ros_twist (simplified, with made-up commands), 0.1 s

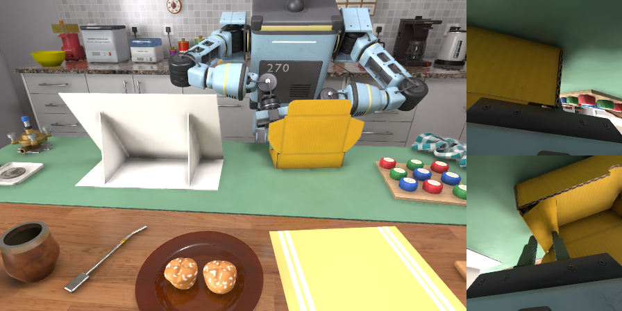R 503 -71 59, 51 19 -84, -11 98 16, 30. L 478 130 23, 71 8 -70, -11 99 0, 9. Base. Camera 1360 -161 442, -89 -6 -44, -7 100 0

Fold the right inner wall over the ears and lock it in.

right_twist: {linear: {x: 0.006, y: -0.014, z: -0.058}, angular: {x: -0.39, y: -0.26, z: -0.02}}
right_gripper: {position: 0.030}
left_twist: {linear: {x: 0.000, y: 0.000, z: 0.000}, angular: {x: 0.00, y: 0.00, z: 0.00}}
left_gripper: {position: 0.006}
cmd_vel: {linear: {x: 0.000, y: 0.000}, angular: {z: 0.00}}
